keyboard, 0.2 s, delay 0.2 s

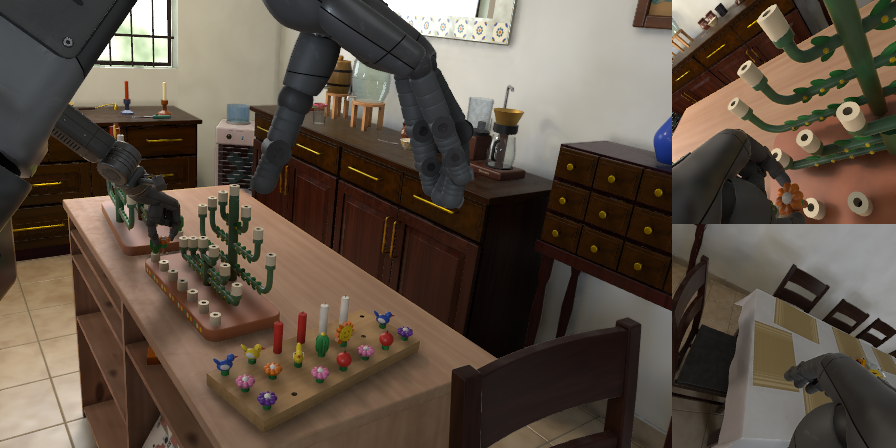R 20 102 379, 0 100 0, 98 0 17, 96, tips 15 -12 123, 21 106 124, 4 106 125, -13 107 122, -28 104 102. L -362 526 1285, 0 100 0, -54 0 -84, 16, tips 15 -25 124, 16 -67 125, 7 -45 63, -10 -42 56, -22 -42 51. Base. Camera 637, 3 34 94, 100 -8 0

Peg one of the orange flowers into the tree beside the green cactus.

L> s1 x15
